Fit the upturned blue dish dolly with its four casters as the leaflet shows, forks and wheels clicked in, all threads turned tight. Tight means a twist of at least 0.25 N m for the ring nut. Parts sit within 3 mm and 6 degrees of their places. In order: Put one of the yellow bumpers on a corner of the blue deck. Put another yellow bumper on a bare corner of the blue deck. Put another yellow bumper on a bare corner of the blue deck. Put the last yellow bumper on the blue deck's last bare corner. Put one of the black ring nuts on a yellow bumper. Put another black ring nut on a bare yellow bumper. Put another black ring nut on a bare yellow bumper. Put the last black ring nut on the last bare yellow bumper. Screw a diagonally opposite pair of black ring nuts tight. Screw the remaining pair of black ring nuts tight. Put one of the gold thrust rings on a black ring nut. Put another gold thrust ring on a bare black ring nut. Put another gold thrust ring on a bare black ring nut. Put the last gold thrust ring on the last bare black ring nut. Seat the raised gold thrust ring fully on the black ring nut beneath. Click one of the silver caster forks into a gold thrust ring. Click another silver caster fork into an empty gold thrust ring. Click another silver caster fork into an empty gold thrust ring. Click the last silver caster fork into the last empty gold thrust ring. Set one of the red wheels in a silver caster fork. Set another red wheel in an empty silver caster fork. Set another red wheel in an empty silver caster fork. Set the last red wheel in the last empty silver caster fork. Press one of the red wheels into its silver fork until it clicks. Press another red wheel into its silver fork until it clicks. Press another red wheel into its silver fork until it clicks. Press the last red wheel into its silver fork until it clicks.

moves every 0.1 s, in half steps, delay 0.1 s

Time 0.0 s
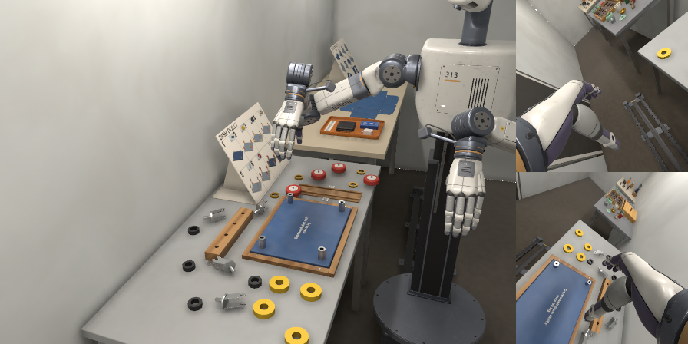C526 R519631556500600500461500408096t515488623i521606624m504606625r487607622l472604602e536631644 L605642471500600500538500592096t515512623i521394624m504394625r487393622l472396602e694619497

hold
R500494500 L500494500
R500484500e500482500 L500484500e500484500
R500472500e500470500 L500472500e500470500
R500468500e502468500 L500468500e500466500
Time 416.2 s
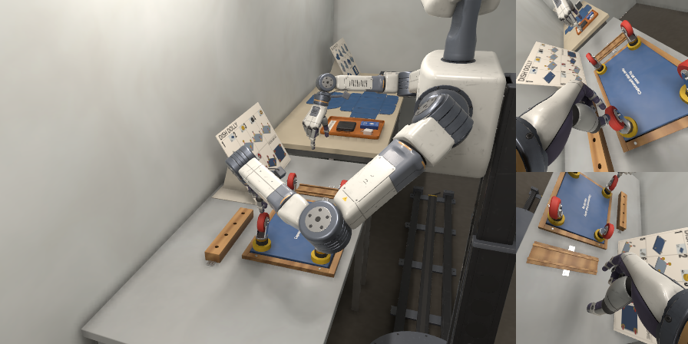C526 R552665653517597518434525429052t515501625i515593625m506544574r490540566l479539559e637616663 L495673542500600500465500406003t515465624i515438625m506456575r490460566l479461559e529637456

hold
L523488490
L550478479
L586478465
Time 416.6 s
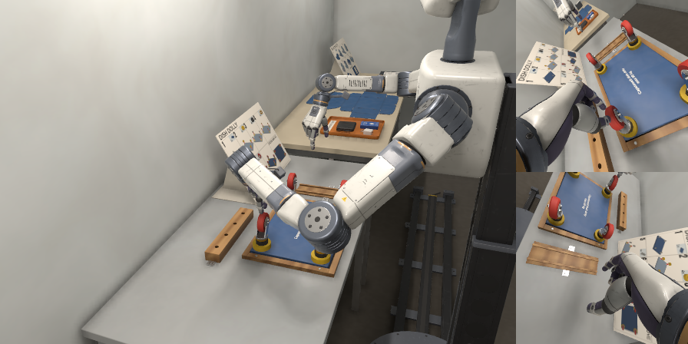C526 R551666653517597518434525429052t515501625i515593625m506544574r490540566l479539559e637616663 L495673542500600500465500406005t515468625i516438626m506456575r490460566l479461559e530636455

L609488455
L624496451500502500500
L628496449
L626498451500502498500
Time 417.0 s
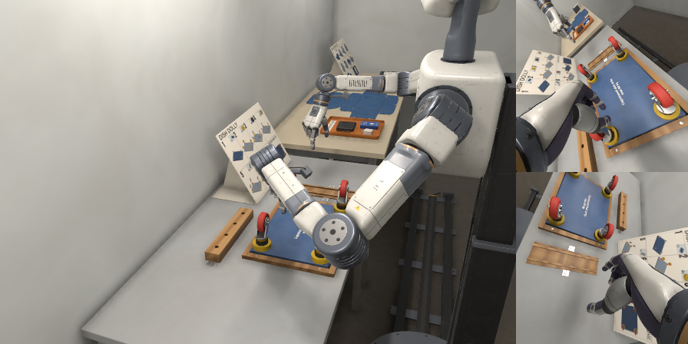C526 R551666653517597518434525429052t515501625i515593625m506544574r490540566l479539559e637616663 L514670534499600500465500406005t515468625i516438626m506456575r490460566l479461559e537637441

L619502454
L588522465
L550540479
L519544492
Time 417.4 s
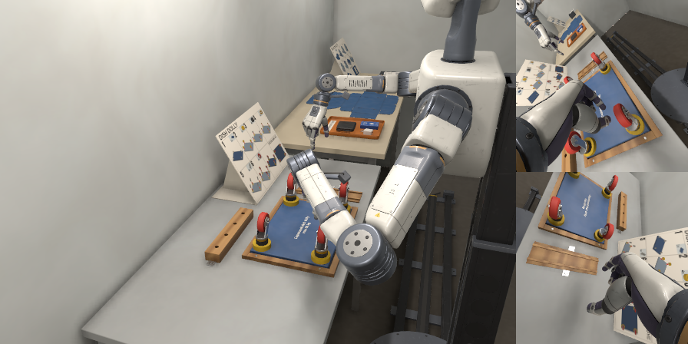C526 R551666653517597518434525429052t515501625i515593625m506544574r490540566l479539559e637616663 L536670525499600500464500407005t515468625i516438626m506456575r490460566l479461559e547634427

L504536498
L500530502
L500528500
L500534498
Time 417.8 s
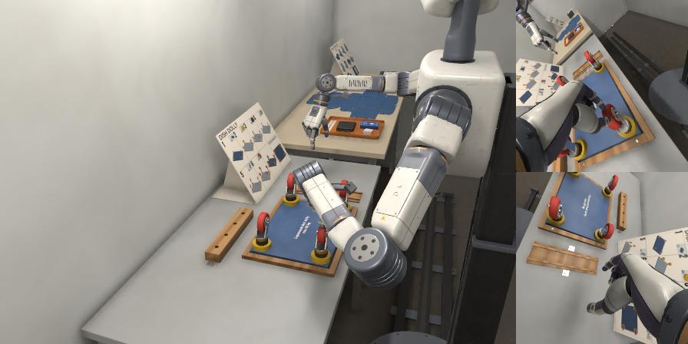C526 R551666653517597518434525429052t515501625i515593625m506544574r490540566l479539559e637616663 L538677525500600500464500407006t515469625i516439626m506456575r490460566l479461559e550635425

L498542498t500498499
L498542498
hold
Li500499500
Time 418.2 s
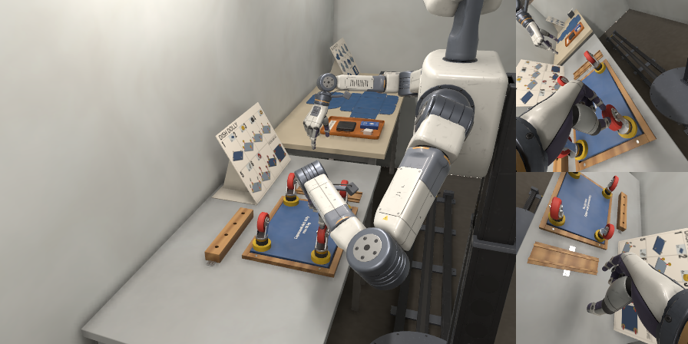C526 R552665653517597518434525429052t515501625i515593625m506544574r490540566l479539559e637616663 L539677525499600501464500407008t515471624i516440625m506456575r490460566l479461559e550636425

R494502501 L496538496t501492499i501505499m500500498r500500499
L496526496t501491498i501506498m500500497r500500497l500499498
L496510496
L496492496m500500497r500500497
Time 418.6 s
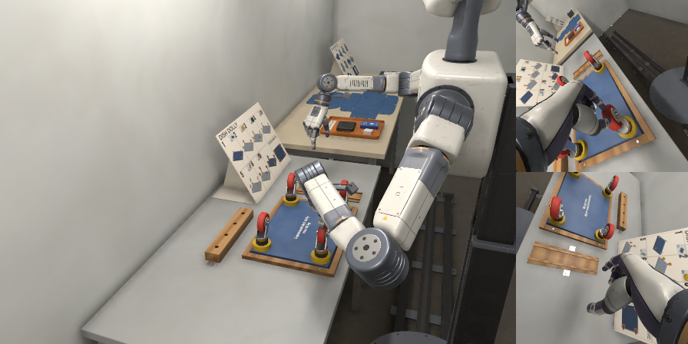C526 R552666653517597518434525429052t515501625i515593625m506544574r490540566l479539559e637616663 L539677525499600500464500407008t515470624i515439625m506456572r490460564l479461558e550636425

L498476498m500500497r500499498l500500498
L500474498
L502484500t500497500i500502500m500500498r500499498
Lt500497500i500502500l500499499
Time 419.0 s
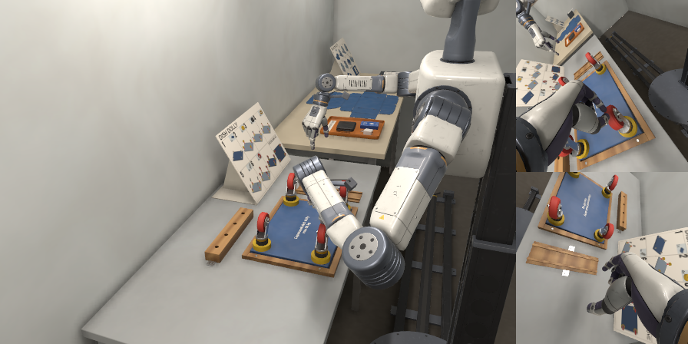C526 R551666653517597518434525429052t515501625i515593625m506544574r490540566l479539559e637616663 L539674524500600500464500407000t516463622i517445623m506456570r490459562l478461556e549635425

Lt499503501i499496501m500500505r500501504l500500504
Lt499506502i499493502m500500502r500500502l500500502
Lm500500502
L502498504t500504501m500500502r500500502l501500501
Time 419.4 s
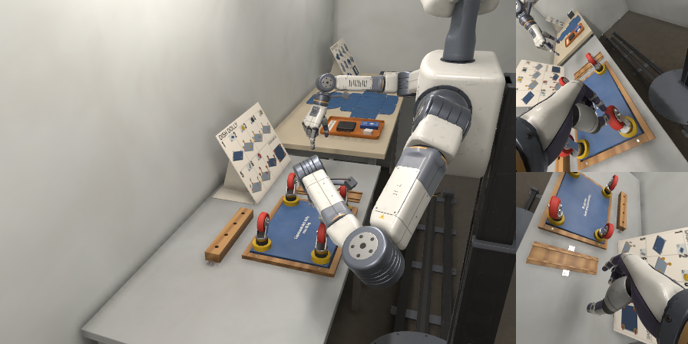C526 R551666653517597518434525429052t515501625i515593625m506544574r490540566l479539559e637616663 L538674525500600500464500407002t515465624i516441625m506456572r490459564l478461558e549634425

L508488523m500500502
L517478548
L532480582m500500501
L541488607
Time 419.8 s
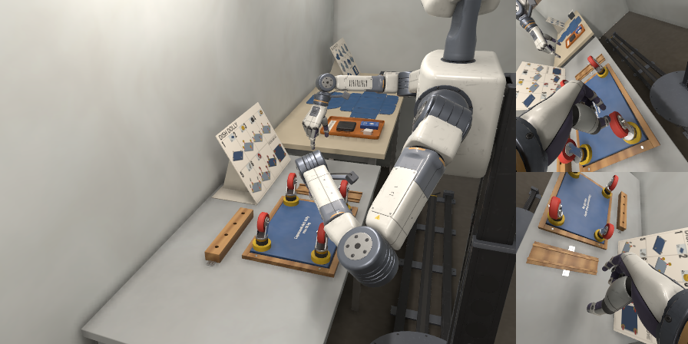C526 R551666653517597518434525429052t515501625i515593625m506544574r490540566l479539559e637616663 L541671530500600500464500407005t515467624i516439625m506456574r491460566l479461559e547637429

L549496624
L549498626
L551498626502498500500
L551496626
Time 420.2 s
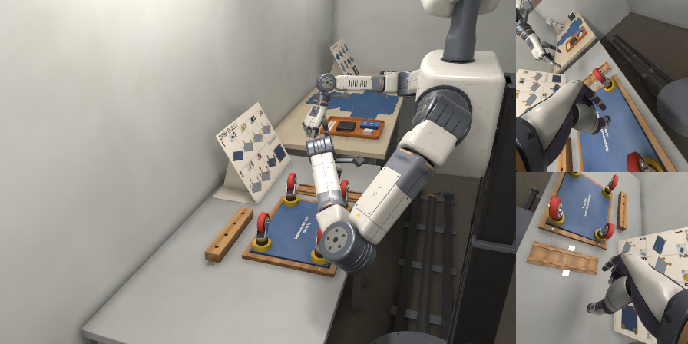C526 R551666653517597518434525429052t515501625i515593625m506544574r490540566l479539559e637616663 L550670553500600500464500407005t515468624i516439625m506456574r491460566l479461559e541647451

L551496624
L549496624500498502500
L549498624
L546502617
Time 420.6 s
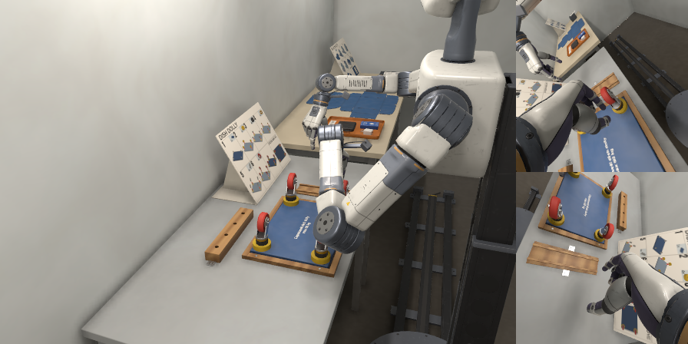C526 R551666653517597518434525429052t515501625i515593625m506544574r490540566l479539559e637616663 L560669577500600500465500406005t515468624i516439625m506456574r491460566l479461559e541653477

L533522586502498500500
L519540548
L506546515
L502536502
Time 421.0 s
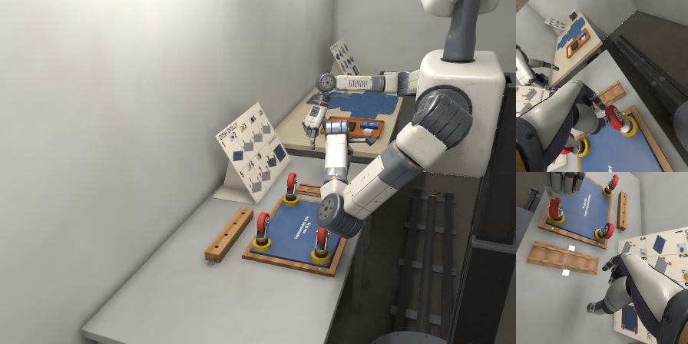C526 R551666654517597518434525429052t515501625i515593625m506544574r490540566l479539559e637616663 L566674592500600500466500406005t515468624i516439625m506456574r491460566l479461559e544654494

L500528498
L500526500
L498532500
L498540498
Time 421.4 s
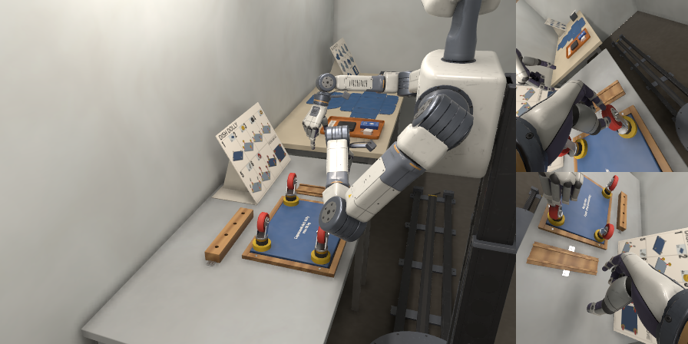C526 R551665653517597518434525429052t515501625i515593625m506544574r490540566l479539559e637616663 L566677592500600502466501406007t515470625i516439625m506456574r491460566l479461559e546655493

R498502504500500500500 L496540498t501496500
Lt501495499
Lt502491498i501505499m500500499r500500499
L496536498t502489497i501506498m500500497r500500497l500500498
L496524496t502489498
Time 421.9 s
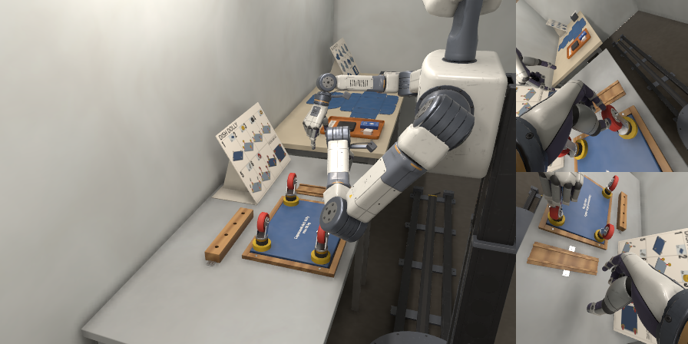C526 R552665653517597518434525429052t515501625i515593625m506544574r490540566l479539559e637616663 L566677592499600502466502406010t514473625i516439625m506456573r491459565l479461559e546655493

L496508496m500500497r500500497l500500497
L496490496m500500497e502500502
L498474498r499499498
L500474498
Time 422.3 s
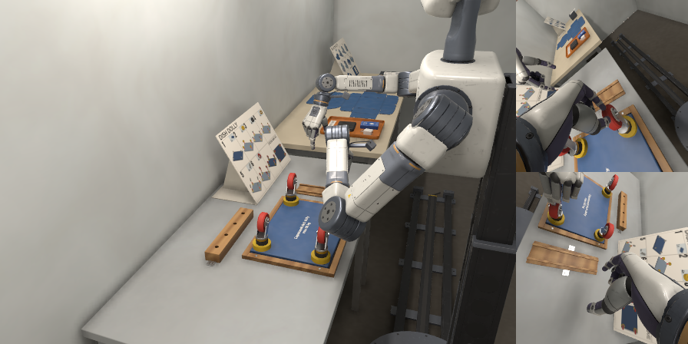C526 R551666654517597518434525429052t515501625i515593625m506544574r490540566l479539559e637616663 L566675592500600500466500406000t516464623i516444623m507456570r490459562l479461556e546655494

Lt500497499i500503500m500500499l500499499
Lt499506501i499494502m500500502r500500502l500500502
Lt499506502l500500502
hold
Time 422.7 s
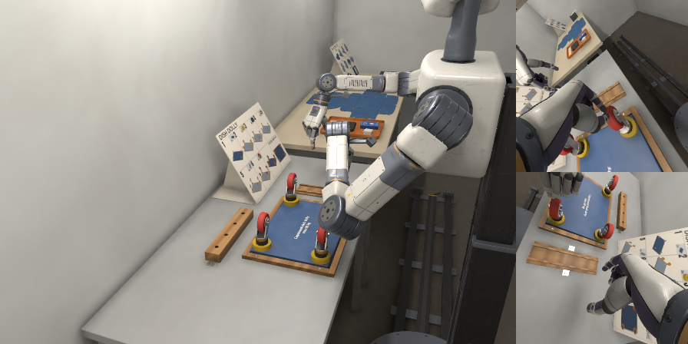C526 R551665653517597518434525429052t515501625i515593625m506544574r490540566l479539559e637616663 L566673592500600500466500406002t515466624i516441625m507456571r490459563l478460557e546655494

R500502500 L485492506m500500502r500500502l500500502
L464482514m500500502r500500502
L431476529498498500500
L401484540m500500502r500501501
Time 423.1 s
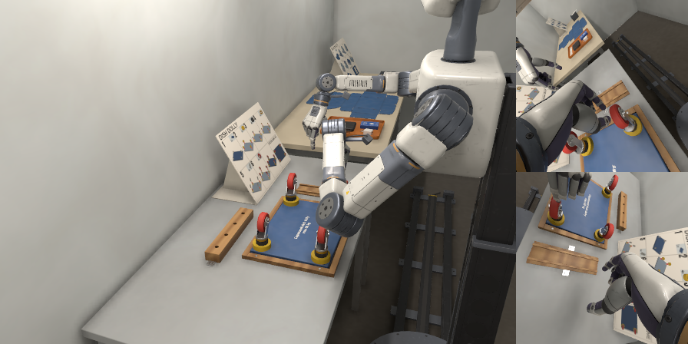C526 R551665653517597518434525429052t515501625i515593625m506544574r490540566l479539559e637616663 L562671593500600500466500406005t515468625i516439625m507456573r490459565l478460559e544653495

L380492548r500501501l501501501
L374498549
L374496549
L374496549502498500500
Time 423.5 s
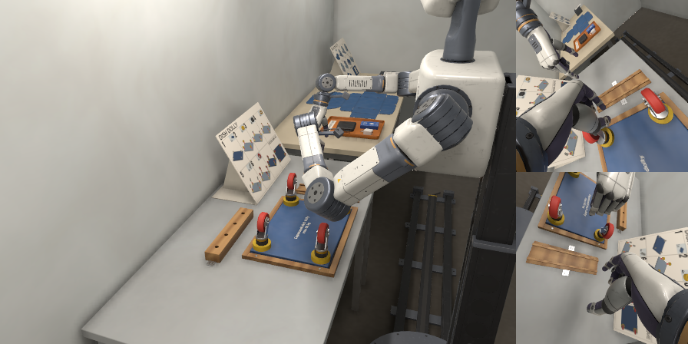C526 R551666653517597518434525429052t515501625i515593625m506544574r490540566l479539559e637616663 L539670602500600499467499406005t515468625i516439625m507456574r490460566l479461560e538645502

L397510542e472448539
L431534527e481466524
L465546512e491486507
L490540503
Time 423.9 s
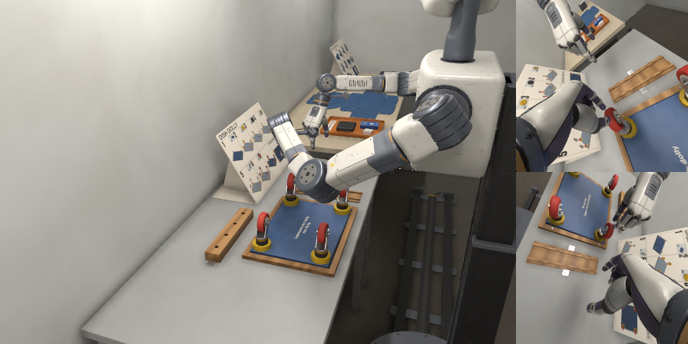C526 R551666653517597518434525429052t515501625i515593625m506544574r490540566l479539559e637616663 L521674610501600500468500405005t515468625i516439625m507456574r490460566l479461560e533636510

L500530500e498500496
L502528500e496498496
L500530500e496498496
L500538500
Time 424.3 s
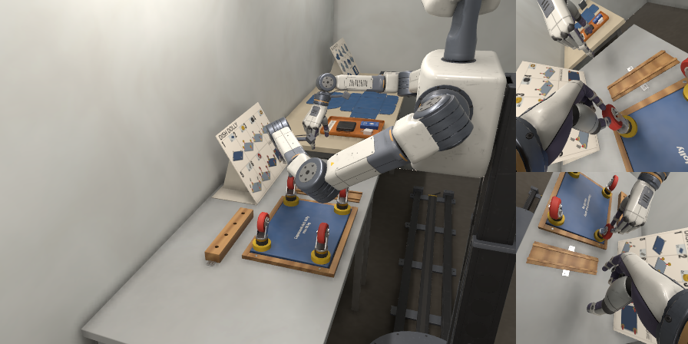C526 R552665653517597518434525429052t515501625i515593625m506544574r490540566l479539559e637616663 L521677610500600501468501405008t514471625i516439625m507456574r490460566l479461560e532635510

L498542498t501496499
Lt501495499
Lt502494499i500499501
hold
L498534498t502489498i501505499m500500499r500500499l500499499
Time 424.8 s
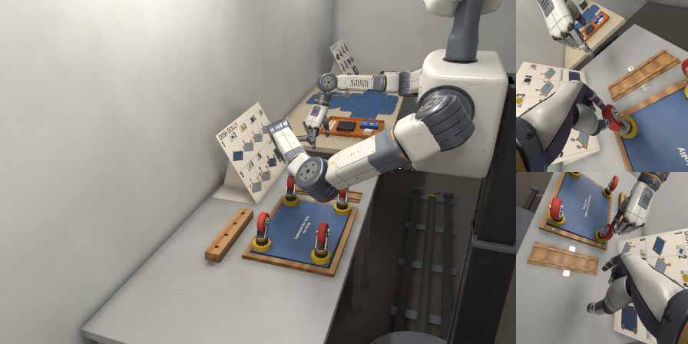C526 R552665653517597518434525429052t515501625i515593625m506544574r490540566l479539559e637616663 L521677610499600501468501405009t514472625i516440625m507456574r490460566l479461560e532635510

L496518498m500500497r500500497l500500498
L498502498l500500497
L498482498m500500497r500500497l501500497
L498474498m500500497r500500497
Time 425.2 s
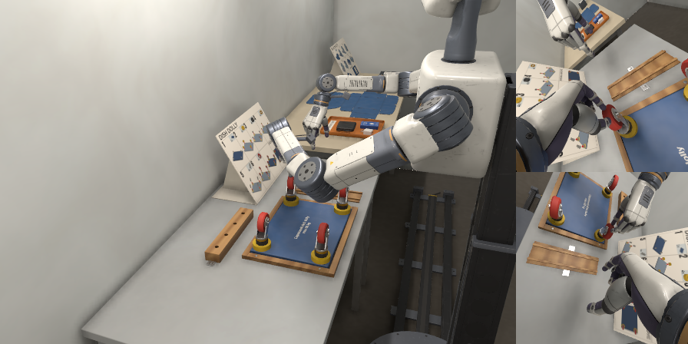C526 R551666653517597518434525429052t515501625i515593625m506544574r490540566l479539559e637616663 L521677610500600500468500405007t515470625i516440625m507456572r490460564l479461558e531635510

Li500504499m500500497r500500497l501499498
L502492498t499505501i499495501m499500502r500499503l500500503
Lm499500502
Ll500500503
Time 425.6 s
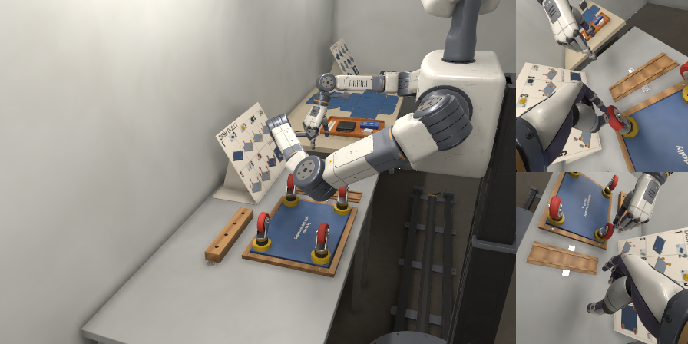C526 R551665653517597518434525429052t515501625i515593625m506544574r490540566l479539559e637616663 L521673610500600500468500405000t516464624i516443624m506456570r490460563l479461557e530634510

L498500498t500508501i499492501m500500502r500500502l500500501
L494488477498498500500t500518500i499481500
L487478452496496500500t500518500i499482500m500500502
L477478417496494502500i500487500
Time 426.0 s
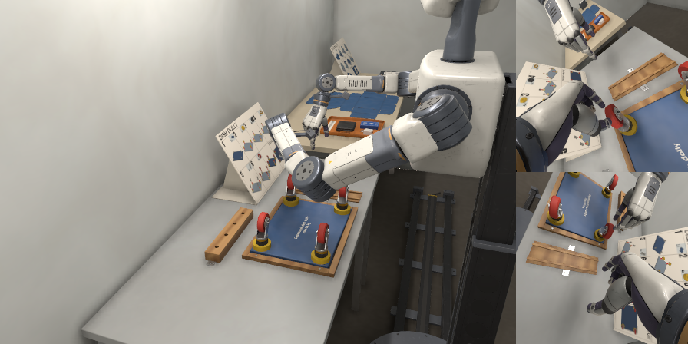C526 R551666654517597518434525429052t515501625i515593625m506544574r490540566l479539559e637616663 L521672607500600499468499405019t515477625i515429625m506456573r490460566l479461559e530634508

L467488392494492501500m500500501
L461496375494492501500
L461496373492492499500
L463496375492492499500
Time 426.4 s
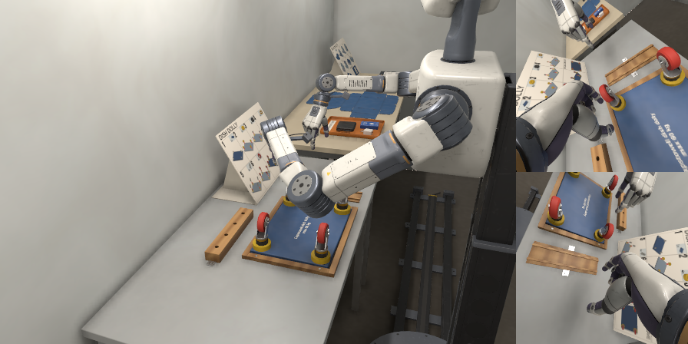C526 R551666653517597518434525429052t515501625i515593625m506544574r490540566l479539559e637616663 L514670587499600496473496404033t515486624i515421625m506456574r490460566l479461559e526635492

L465496376492492501500
L463496373492492501500
L463496373492490501500e501482394
L461496373492490499500
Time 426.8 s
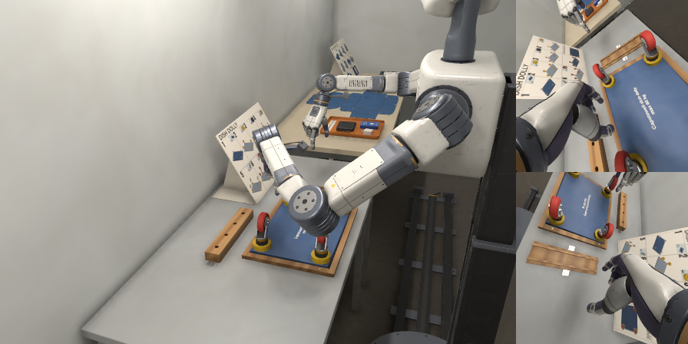C526 R551666653517597518434525429052t515501625i515593625m506544574r490540566l479539559e637616663 L506669560499600491480490403033t515486624i515421625m506456574r490460566l479461559e525634466

L461496373492490499500
L461496373492492499500
L463496375492492501500
L463496375492492501500
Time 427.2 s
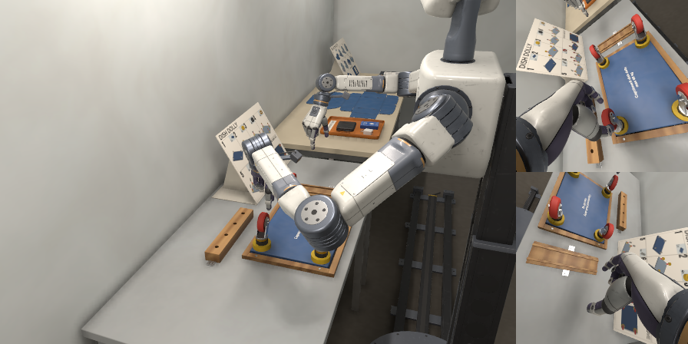C526 R551666653517597518434525429052t515501625i515593625m506544574r490540566l479539559e637616663 L499668538499599486485486402033t515486624i515421625m506456574r490460566l479461559e527631452

L463496375492492501500
L461494373492490501500
L461496373492490501500
L461496375492492501500
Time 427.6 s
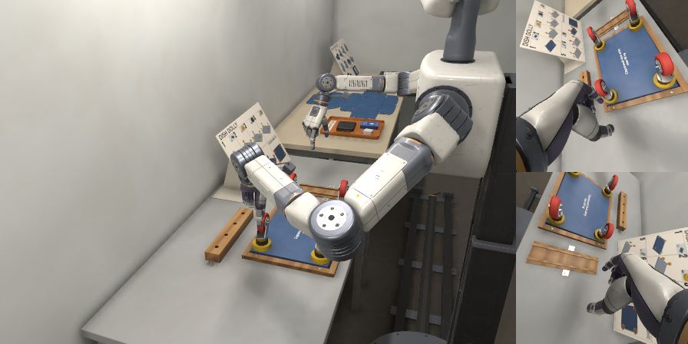C526 R551666653517597518434525429052t515501625i515593625m506544574r490540566l479539559e637616663 L492667514499598481491481402033t515486624i515421625m506456574r490460566l479461559e532625435

L463496377492492501500
L465496388494492501500
L472498405494492501500
L478498425
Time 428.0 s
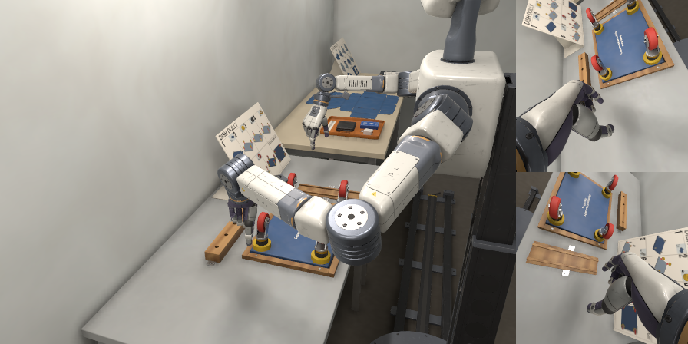C526 R551666653517597518434525429052t515501625i515593625m506544574r490540566l479539559e637616663 L485666492499597477496477403033t515486624i515421625m506456574r490460566l479461559e538618423

L484498446496496500500
L491500469
L495500487
hold
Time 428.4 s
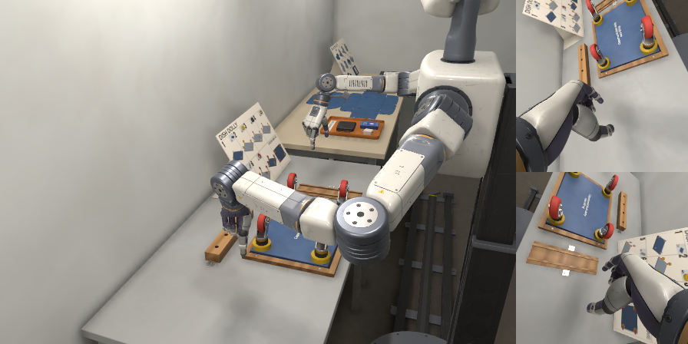C526 R551666653517597518434525429052t515501625i515593625m506544574r490540566l479539559e637616663 L482666482500597475499475403033t515486624i515421625m506456574r490460566l479461559e541614419

hold
hold
hold
hold
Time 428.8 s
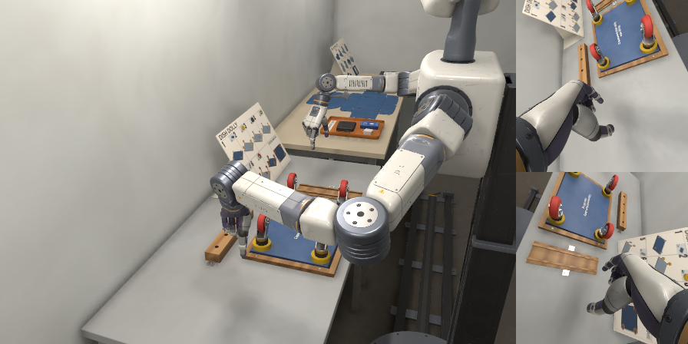C526 R551666653517597518434525429052t515501625i515593625m506544574r490540566l479539559e637616663 L482666482500597475499475403033t515486624i515421625m506456574r490460566l479461559e541614419

hold
hold
hold
hold
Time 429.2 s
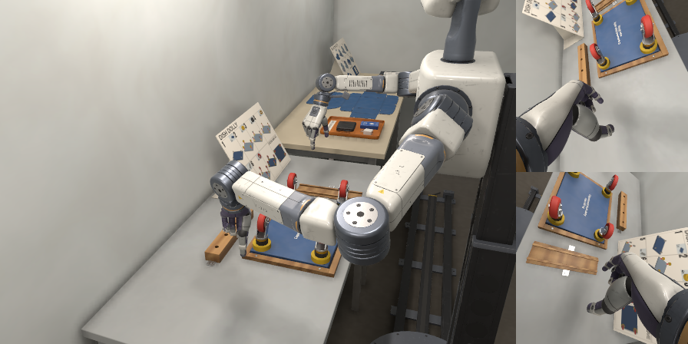C526 R551666653517597518434525429052t515501625i515593625m506544574r490540566l479539559e637616663 L482666482500597475499475403033t515486624i515421625m506456574r490460566l479461559e541614419

done
